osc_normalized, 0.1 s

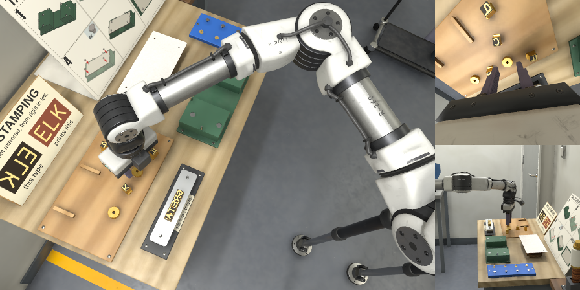R 773 43 58, 0 0 -100, -30 -96 0, 37. Base. Camera 566 232 771, 8 -41 -91, -91 -40 10

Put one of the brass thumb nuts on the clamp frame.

[0.001, 0.003, -0.030, 0.000, 0.000, 0.000, 0.32, 0.000, 0.000, 0.000]
